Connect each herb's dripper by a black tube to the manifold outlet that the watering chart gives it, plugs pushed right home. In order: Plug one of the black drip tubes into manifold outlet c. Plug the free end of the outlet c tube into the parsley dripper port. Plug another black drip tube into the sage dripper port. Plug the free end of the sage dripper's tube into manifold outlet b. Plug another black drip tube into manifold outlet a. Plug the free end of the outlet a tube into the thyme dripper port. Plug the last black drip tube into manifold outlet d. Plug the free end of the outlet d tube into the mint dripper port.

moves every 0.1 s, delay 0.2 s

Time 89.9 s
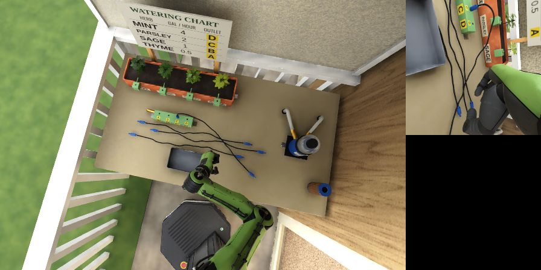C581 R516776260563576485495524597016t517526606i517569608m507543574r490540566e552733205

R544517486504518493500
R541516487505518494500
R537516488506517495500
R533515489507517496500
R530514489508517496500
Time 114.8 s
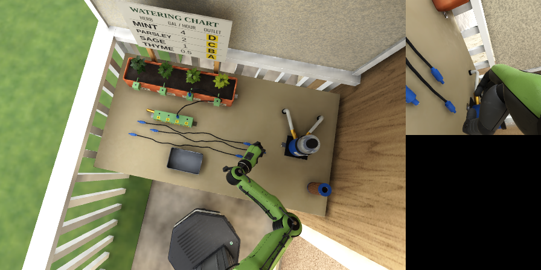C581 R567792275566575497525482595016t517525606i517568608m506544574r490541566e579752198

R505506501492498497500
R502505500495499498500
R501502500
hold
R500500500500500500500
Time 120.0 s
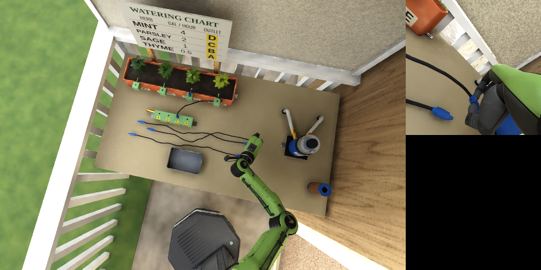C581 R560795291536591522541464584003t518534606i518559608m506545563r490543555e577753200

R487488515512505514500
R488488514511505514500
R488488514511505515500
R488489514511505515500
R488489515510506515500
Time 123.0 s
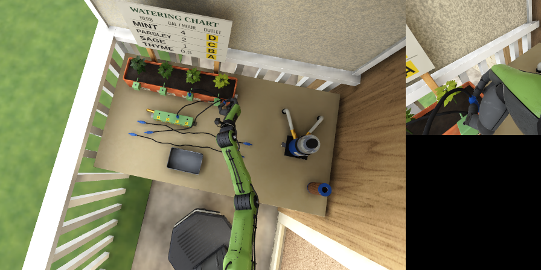C581 R518771336457560567584500554002t517534606i519559608m506545563r490543555e539758221

R487506508501496500500
R490507506501497500500
R494506504501498500500
R497506502
R499504500500499500500
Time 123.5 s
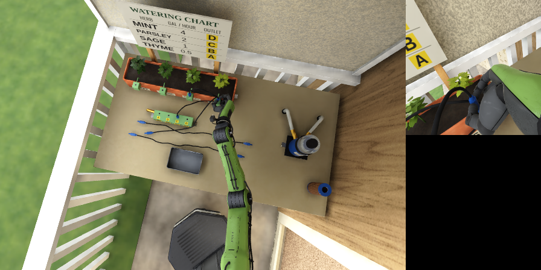C581 R512775340452559565580500560002t517534606i519559608m506545563r490543555e533758223

R500503500
R500503500
R500503500
R500504500
R500504500
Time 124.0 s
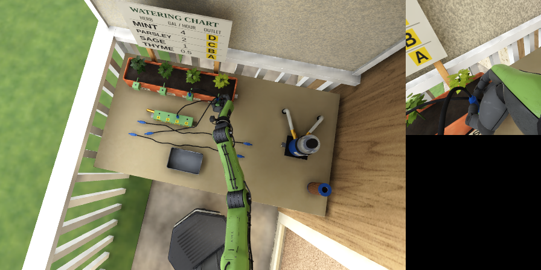C581 R511777341451559565580500561002t517534606i519559608m506545563r490543555e533758223

R500505500t501508496i500491496
R500506500t501510495i501490495
Rt501512494i501488494
Rt502514493i503486492
Rt501515492i503485491
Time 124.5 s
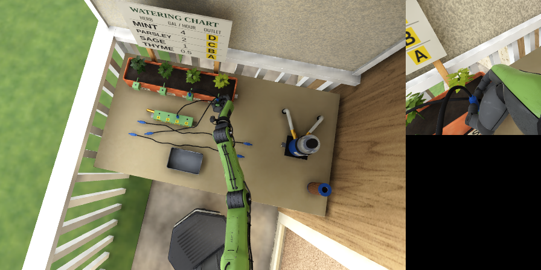C581 R512777341451558565579500561002t518535606i518559608m506545563r490543555e533758223

Rt502517491i504483490
hold
R500502500500500500500
hold
hold
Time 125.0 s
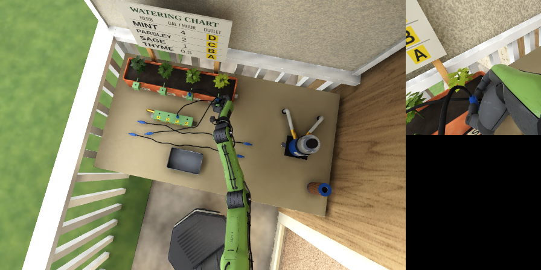C581 R512778341451558564579500561002t518535606i518559608m506545563r490543555e533758223

hold
R499505500
R499507500t502519488i504481487
R499509500499499500500t503520488i505480487
R500510500
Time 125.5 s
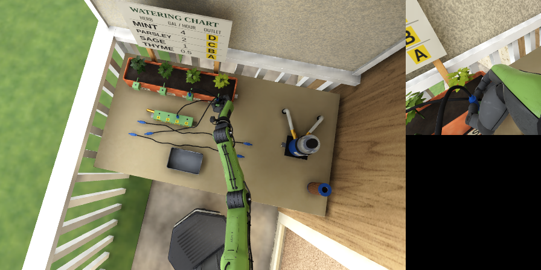C581 R512778341450558565579500561002t518535606i518559608m506545563r490543555e533758223

R500512500
R500513499
R500514499
R500515499i505480486
hold
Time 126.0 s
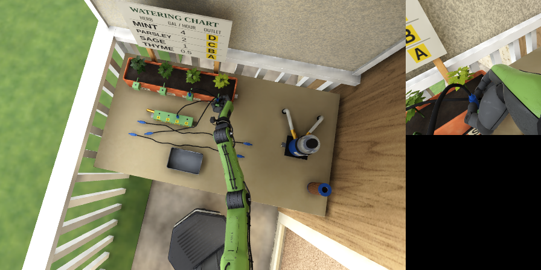C581 R511779341450558564579499562001t520536605i518559609m506545563r490543555e532758223

hold
hold
hold
R500507499t500517490i504482488m500500501r500500501
R500503499t499506498i502492494m500499505r500499505
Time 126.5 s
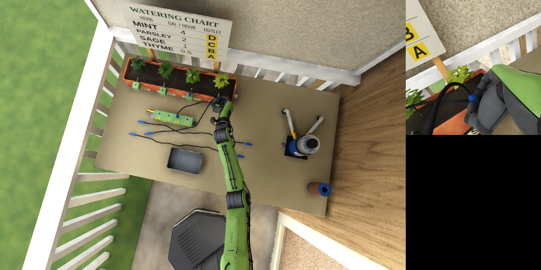C581 R511780341450558564579500562001t520536605i518559608m506545563r490543555e532758223

R500501499t498495500i500505498m500498508r500498508
R500500499t497490502i499509499m500500507r500499507
Rt497489502i498510500m500500506r500499506
R501499499500500500500i498509501m500500505
R502499498t500497500i499506501
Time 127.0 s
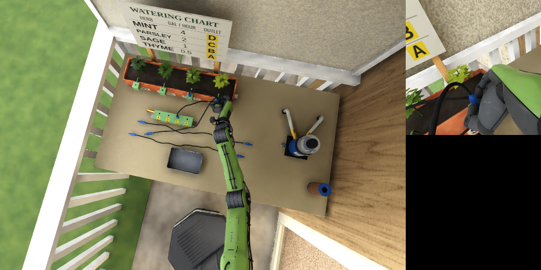C581 R511780340450559564579500561013t517528607i518566607m506544571r490541564e532759222

R503498496500501501500t500500499
R504495494500502501500i500500501
R506491491501503501500i500497500
R508486486502503501500
R510482481502504501500
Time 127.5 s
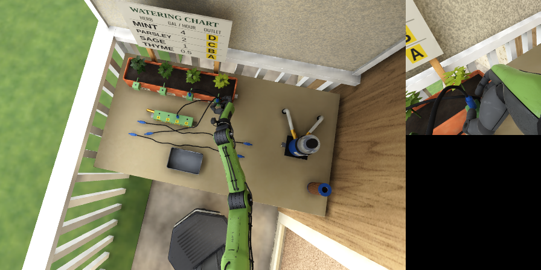C581 R513778338451558565581501559017t517525606i517571608m506543575r490541566e536760220

R512477474503504500500
R511474468503504499500
R508473463504503498500
R504473460504502498500
R501473457504501497500
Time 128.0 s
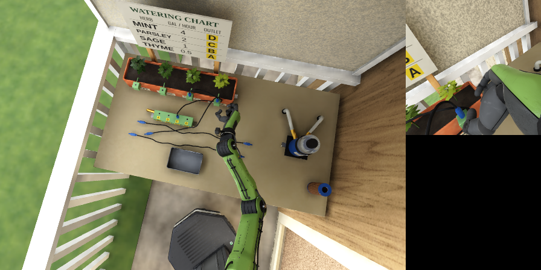C581 R520766324457554572584497553016t517525606i517569608m506543575r490541566e553761213

R499474454503501496500
R498474453504501496500
R497475453504501496500
R496478455503501495500
R494484459501500494500
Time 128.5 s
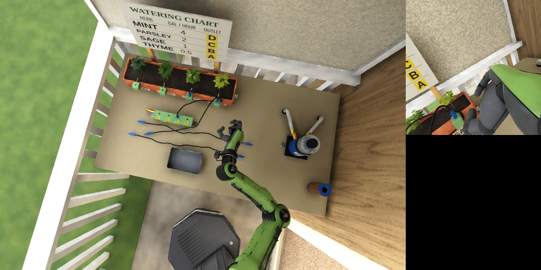C581 R520751300462551577585488551016t517525606i517569608m506543575r490541566e574749206

R490502467496498492500
R486523476490495491500
R483539487487494493500
R481546496486493495500
R481549501486493496500
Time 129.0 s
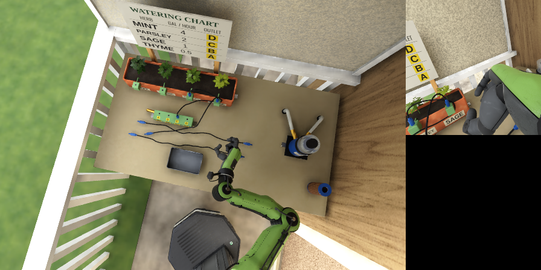C581 R515757284465563569580482557016t517525606i517569608m506543575r490541566e575752203

R482547503487493495500
R485539503489493495500
R489528503492494495500
R494514502496496496500
hold
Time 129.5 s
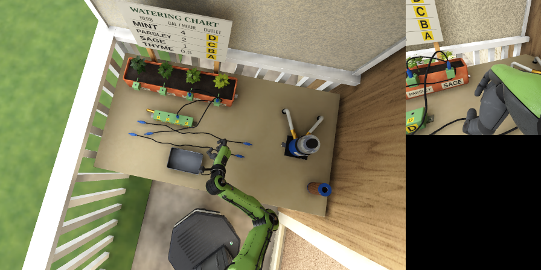C581 R507779284465579550571488569016t517525606i517569608m506543575r490541566e561769199

hold
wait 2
B501500499
B505500489
B512500472
R501501500 B519499457
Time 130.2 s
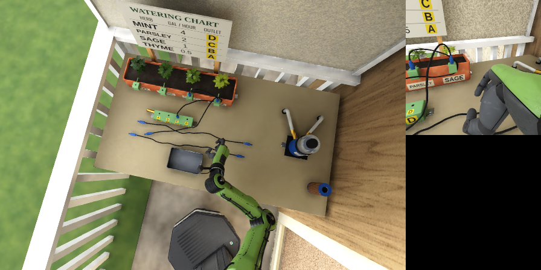C581 R507780284465580549571488570016t517525606i517569608m506543575r490541566e561770198

B523499451
B523499455
B519500465
B511500480
hold
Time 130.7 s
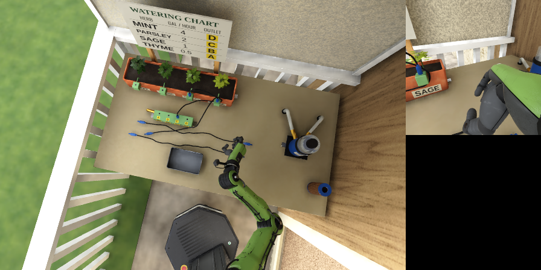C581 R531780289475580554582488557016t517525606i517569608m506543575r490541566e569770195

R499498499
hold
hold
hold
hold
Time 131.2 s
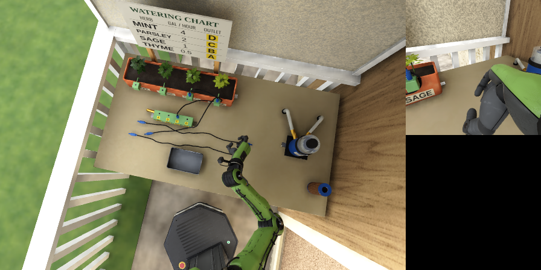C581 R533780290475580554582488555016t517525606i517569608m506543575r490541566e569770195

hold
hold
R500500500
hold
R498500500t500495500i500504500
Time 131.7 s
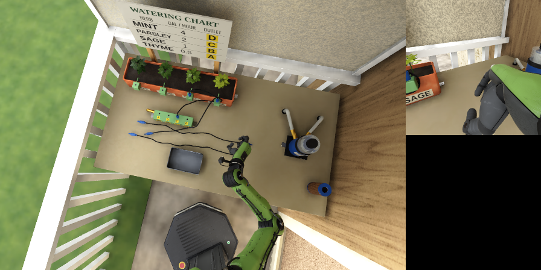C581 R534780290476580554583488555016t517525606i517569608m506543575r490541566e569770195

R487501501498497500500t498487505i498512504
R473502501495494500500
R459504502494490501500
R450504502493487502500
R446504502493486502500
R445504502494486502500
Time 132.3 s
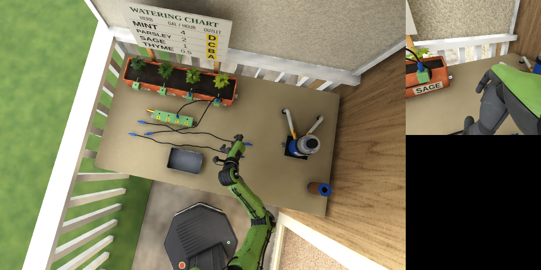C581 R521781290469583546576493564034t515513611i515581612m506543575r490541566e554778198

R445505502495485502500
R445505502496485502500
R445505502496484501500
R445505502496483500500
R445506502497482499500
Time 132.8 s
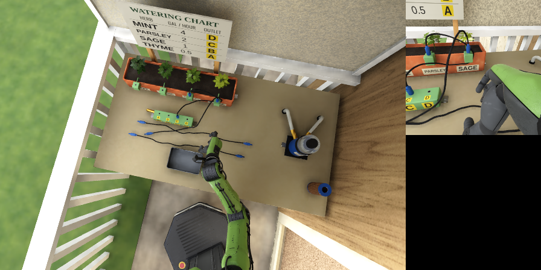C581 R492784290457586527557502582035t515512611i515581612m506543575r490541566e528783202

R445506502498482498500
R447506502498482497500
R450506501499482497500
R454506501500482496500
R457506501501482495500
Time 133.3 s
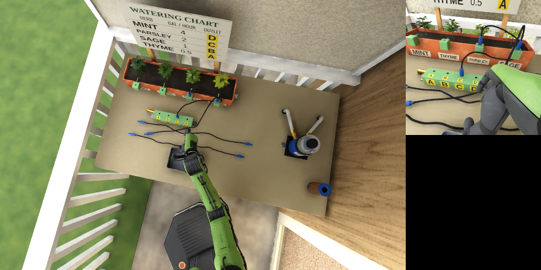C581 R464787290455589507527506596035t515512611i515581612m506543575r490541566e506780205

R461506501502482494500
R465507501502482493500
R470508501503483493500
R474509501503484493500
R481509500503486493500
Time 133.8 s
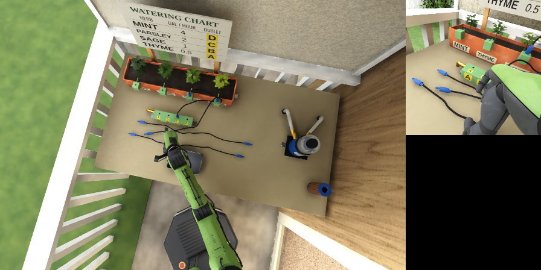C581 R443791290465593496494502600035t515512611i515581612m506543575r490541566e493774207

R486507500502489494500
R491505501501493496500
R494504500501495498500
hold
hold
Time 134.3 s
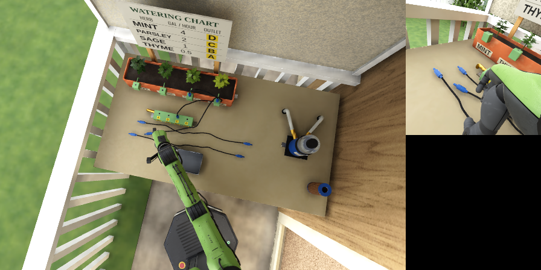C581 R436795291476597493474500597035t515512611i515581612m506543575r490541566e488771209

R500499500500500500500
hold
R500502500
R501515497
R502527495
R502528495
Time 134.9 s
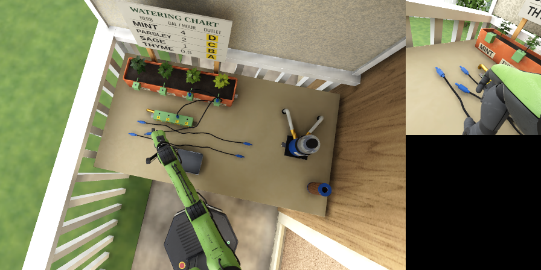C581 R435796290476597493473500596035t515512611i515581612m506543575r490541566e489771208

R501521498
R500514500
R500510500
R501506500
R501504500
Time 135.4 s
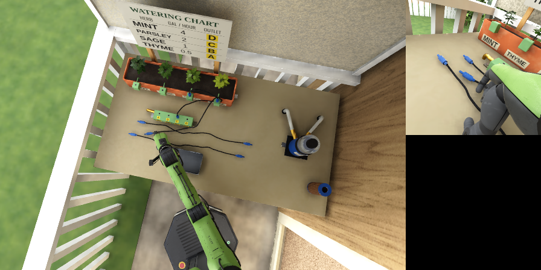C581 R436808289476597493473500596035t515512611i515581612m506543575r490541566e490774205

R500502499
R498501497
R497500494499500501500
R496500491499500502500
R495500489500500502500
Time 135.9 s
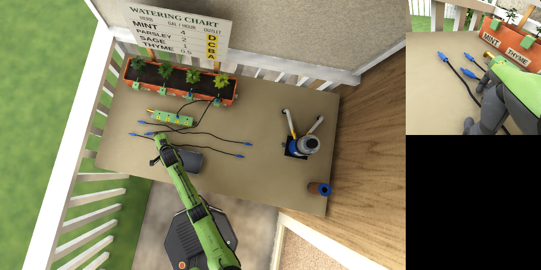C581 R435809288476597493473500596035t515513611i515581612m506543575r490541566e490775204

R495500488500500503500
R494500487499500503500
R494500487499500503500
R494500488499500502500
R495500490499500502500
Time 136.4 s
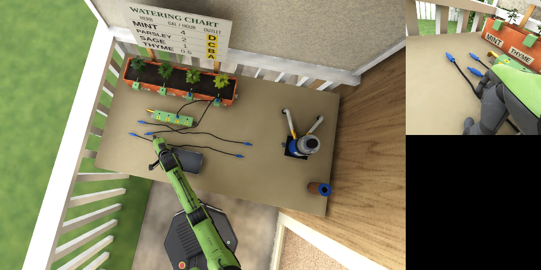C581 R433809282472596492473500596035t515513611i515581612m506543575r490541566e489778199

R497500493
R498500495500500501500
R499497498
R499492501
R500485505
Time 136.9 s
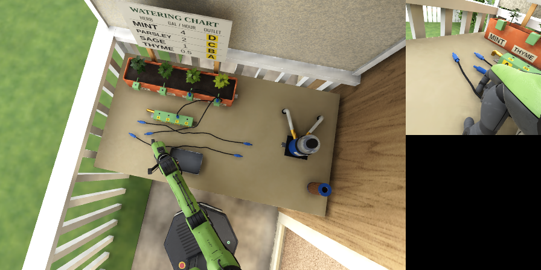C581 R431809278469595491473500596035t515512611i515581612m506543575r490541566e489779196

R501481507500500499500
R502478510
R503480511500500498500
R502487508
hold
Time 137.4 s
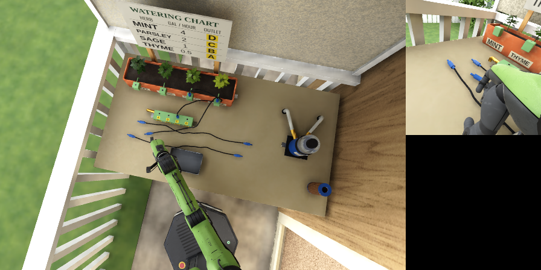C581 R431800281470595492473500596035t515512611i515581612m506543575r490541566e487776201

hold
hold
R502498510501502500500t502508495i502492496
R504495521501505501500t502512495i502488496
R506493532502507502500
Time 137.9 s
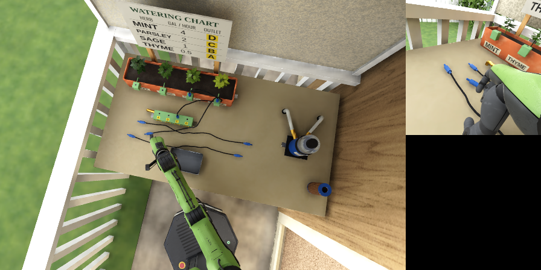C581 R432798284471595492474500597033t515514610i515579611m506543575r490541566e488775203

R507494537502508502500t501509499i501494499
R507498533501507501500t500502500i500499499
R506504524500506501500t500500499i501495498m500500498r500500499
R504508514500504501500t500496500i500497500m500501500r500499500
R502507507499503501500t500502500
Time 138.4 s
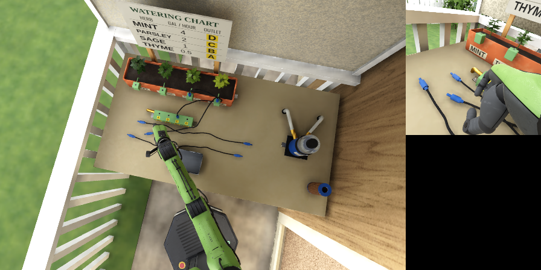C581 R435797300468595497486498599015t517525606i517568607m506543574r490541566e489767214

R501505502t500504499i500497499m499500500
Rt501512497i502490496m500500497r500501498
R500500500t500501500i500499500m500499500r500501500
Rt500499501i499503502m500500501r500500501
hold
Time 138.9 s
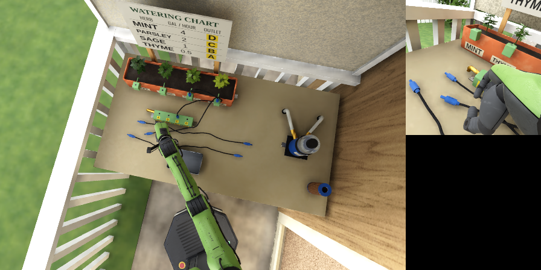C581 R435799302467594497489499599005t517532605i519560605m506544572r490541565e489766215

R500500500
R496502501i500501500
R489505502500499501500
R480510503500499502500
R475516503500499503500
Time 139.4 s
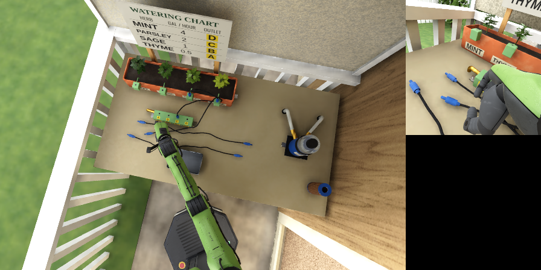C581 R433800302467594497488499599012t517528606i517566608m506544574r490540566e488765216

R478519502500499503500
R486519501
R493516500
R498512500499500500500
R499507501
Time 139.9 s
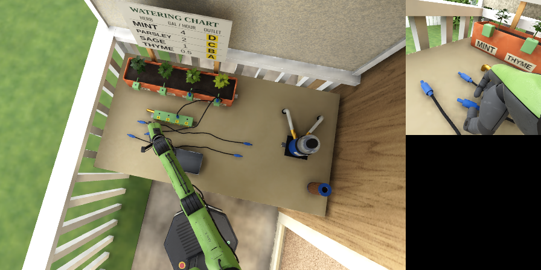C581 R424809303463593496487499599012t517528606i517566608m506544574r490540566e484759218

R500505501
hold
R501502500
hold
hold
Rt500505500i500495500
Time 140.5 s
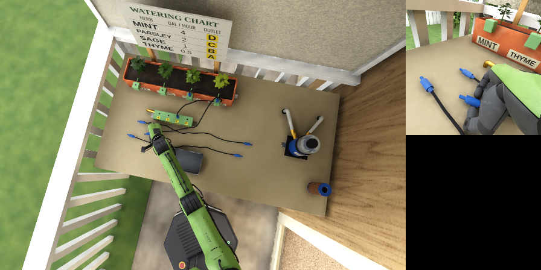C581 R424811303464593496487500599012t517528606i518566608m506544574r490540566e483757219

hold
Ri501495500
Ri501495500
Ri501495500
Rt499501500i500495500
Rt500500499i500498498
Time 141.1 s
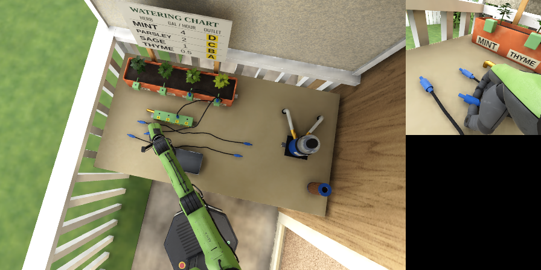C581 R424811303464593496487500599004t518533606i519559608m506543574r490540566e483757219

Rt501507496i501493495m500500498r500500498
Rt502514493i503488492m500500497r500500497
Rt502515493i503486492m500500497
Rt501511496i501489495m500500497r500500497
Rt501508497i497492496m500500497r500500497
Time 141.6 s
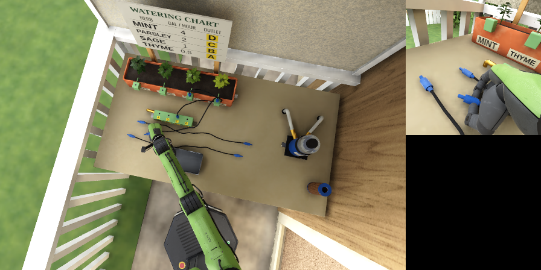C581 R424811303464593495487500599000t518535605i523557606m506544571r490540564e483757219

Rt501505498i499494497m500500497
Rt501507497i498492496m500500497r500500497
Rt501505498i499493497m500500497
Rt501507497i500491496m500500497r500501497
R500501500500502501500t502510495i502489494m500500497
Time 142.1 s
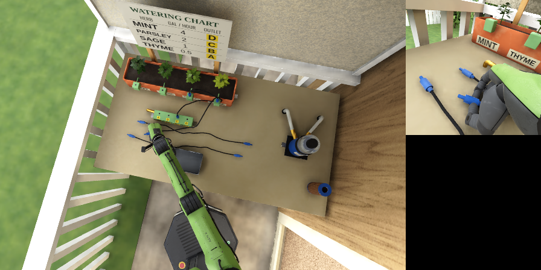C581 R424811303464593495487500599001t518535605i519558607m506544567r490540560e483757219

R500501500499504504500t502512494i503488493r500501498
R500501499499507507500t502513493i503486492m500501498r500501498
R500501500500508508500t502515492i500485491
R500501500500508508500r500501499
R500501500500507508500r500502499
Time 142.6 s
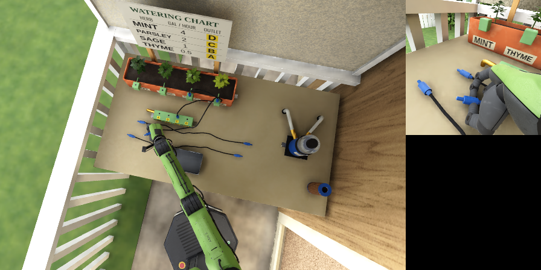C581 R424811303456590498495500600001t518535605i520557607m506544563r490542556e485761217

R500501499500505506500
hold
hold
hold
hold
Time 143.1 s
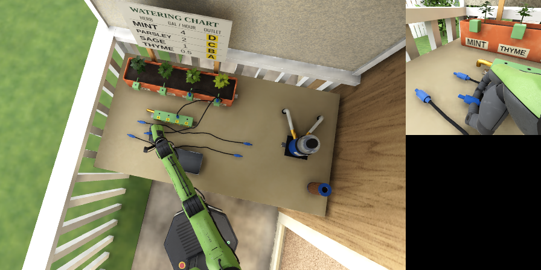C581 R423811303449586502503500600001t518535605i519557607m506545563r490544555e486764215

Rt501508497i501492496
Rt500499500i500499500
Rt500498500i500501500
Rt500497500i500502500
Rt500497500i500504500
Rt500497500
Ri499503500
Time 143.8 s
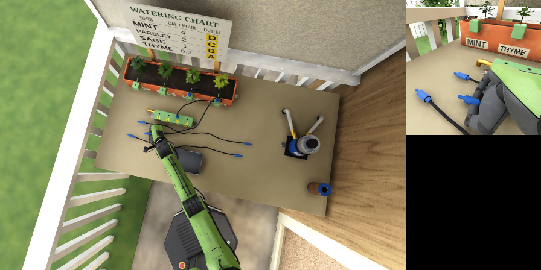C581 R423811303449586502502500600005t518532605i519559607m506545563r490544555e486764215

Rt500498500i499502500
hold
Ri500502501
hold
hold
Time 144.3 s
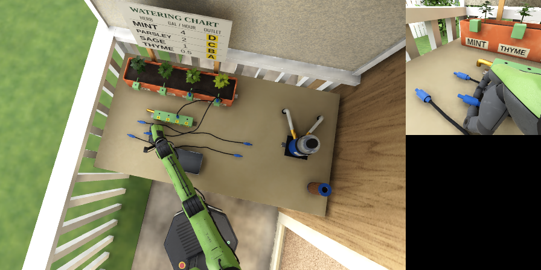C581 R423811303449586502502500600009t518529605i518561607m506545563r490544555e486764215

Ri499501501
R499501501t499504501i500497501m500499511r500497511
R498502501i500496501
hold
Rt500503500i501495500
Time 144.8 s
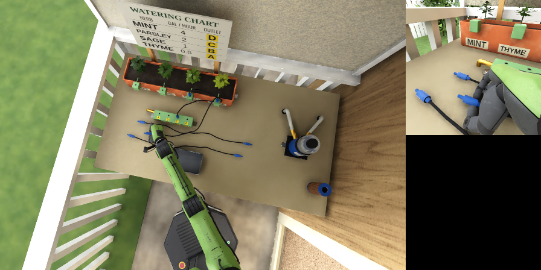C581 R423811304449586502503499600005t518532606i518560608m506543571r490541563e485763215

Rt500502499i501497499
Rt501509496i502491495m500500498r500500498
Rt501515492i502486491m500500497r500500497
Rt502517492i503484491m500500497
Rt501516492m500500497r500500497
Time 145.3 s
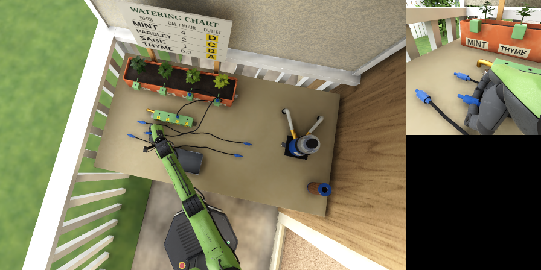C581 R423811304449586502502500600001t518534605i520557607m506544572r490541564e485763215

R499501500i501485491m500500497r500500497
Rt502516492m500500497
Rm500500497r500500497
hold
Rm500500497r500501497
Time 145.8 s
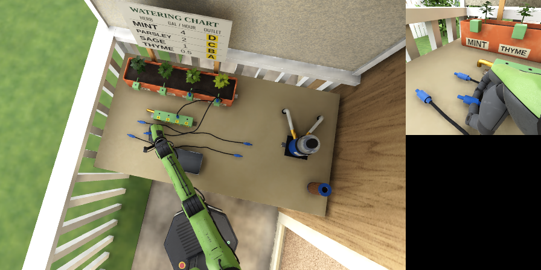C581 R423811304449586502502500600000t518535605i519557607m506544567r490541560e485763215

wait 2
R500498499502499499500m500501498r500501498
R501493499505497499500
R503485498508495498500t502514493i503486492
R506479496510494497500t501510496i501490495m500501499r500501499
R510475494513493495500t501507497i502492496
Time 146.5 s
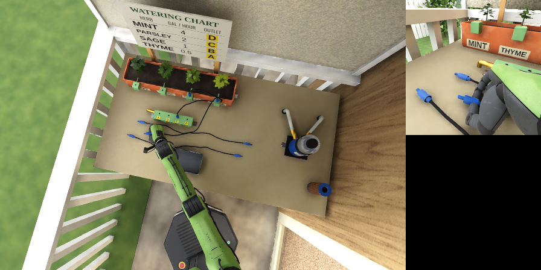C581 R423809303450586504500495600001t517535605i519557608m506545563r490542556e486766213

R515473493515492493500
R520473492515492492500i502491495
R523475491515493491500t502509496i502489494
R525478490515494490500t502511494i502488492
R528480491514494489500t502513494i502486491
